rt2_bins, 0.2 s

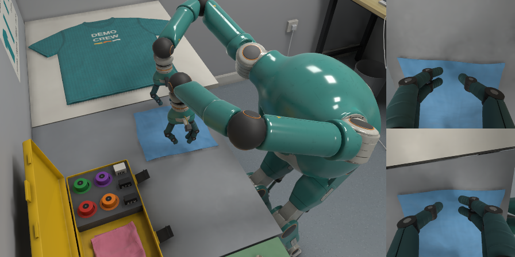R 379 -377 829, 1 0 -100, -98 22 -1, 29, tips 0 -23 146, 12 23 147, -12 22 146. L 423 -160 833, 0 1 -100, 98 -21 0, 29, tips 0 23 145, 12 -22 147, -12 -23 147. Base. Camera 789 584 1689, -35 -63 -70, -88 48 0

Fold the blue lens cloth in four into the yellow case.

0 129 128 117 128 128 128 198 128 128 128 128 128 128 128 128 128 129 128 118 128 128 128 196 128 128 128 128 128 128 128 128 128 128 128 128
